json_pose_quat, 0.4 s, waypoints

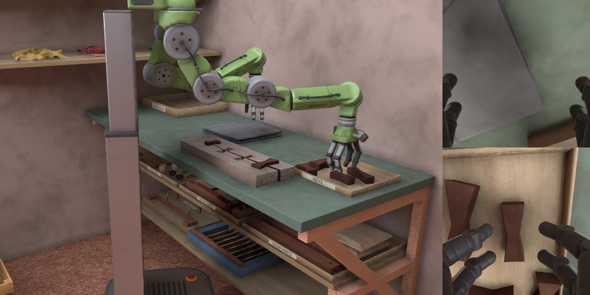R 645 -237 885, 0 0 -100, -92 -40 0, 50, tips 18 -33 146, 18 33 147, -18 33 147, -18 -33 147. L 459 337 948, 0 0 -100, 0 -100 0, 126, tips 18 74 147, 18 -74 147, -18 -74 147, -18 74 147. Base. Camera -53 -1697 1425, 17 94 -29, 99 -17 1
{"right": {"position": [0.645, -0.237, 0.885], "rotation": [0.001, 0.838, -0.546, 0.002], "gripper": 0.050, "thumb": [0.018, -0.033, 0.146], "index": [0.018, 0.033, 0.147], "middle": [-0.018, 0.033, 0.147], "ring": [-0.018, -0.033, 0.147]}, "left": {"position": [0.459, 0.337, 0.948], "rotation": [0.000, -1.000, 0.000, 0.000], "gripper": 0.126, "thumb": [0.018, 0.074, 0.147], "index": [0.018, -0.074, 0.147], "middle": [-0.018, -0.074, 0.147], "ring": [-0.018, 0.074, 0.147]}, "base": [0.000, 0.000, 0.000]}

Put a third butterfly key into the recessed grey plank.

{"right": {"position": [0.647, -0.233, 0.866], "rotation": [0.000, 0.836, -0.548, 0.002], "gripper": 0.040, "thumb": [0.018, -0.029, 0.146], "index": [0.018, 0.027, 0.147], "middle": [-0.018, 0.027, 0.147], "ring": [-0.018, -0.027, 0.147]}, "left": {"position": [0.460, 0.336, 0.948]}, "base": [0.000, 0.000, -0.001]}
